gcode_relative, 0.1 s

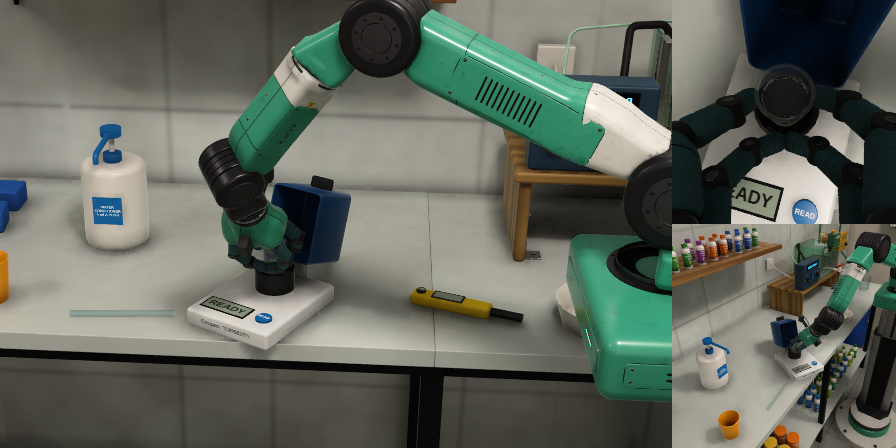R 576 -304 91, -13 -61 -79, -98 21 0, 34, tips 18 -24 147, 18 26 147, -18 6 141, -18 -6 141. Camera 401 1233 853, 4 -91 -42, -100 -6 2

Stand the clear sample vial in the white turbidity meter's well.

G91 G1 X0.1 Y-0.1 Z-3.1 A0.0 B0.0 C0.0 S19.3
